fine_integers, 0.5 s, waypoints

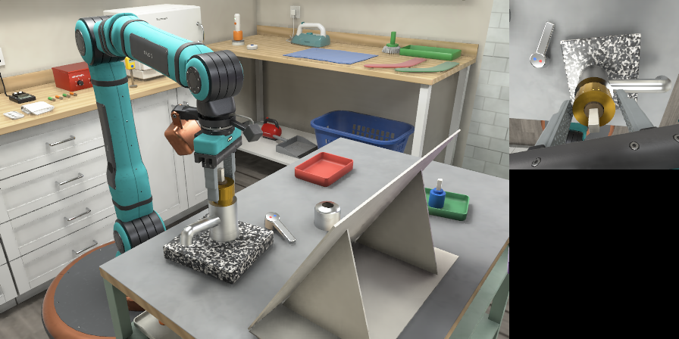R 511 -215 144, 0 0 -100, 6 -100 0, 61. Camera 933 -883 551, -42 80 -43, 89 45 -3
51084,-21460,14428,31355,951,2,6119

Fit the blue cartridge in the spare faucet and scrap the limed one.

51062,-21493,14394,31250,-3159,8,6119
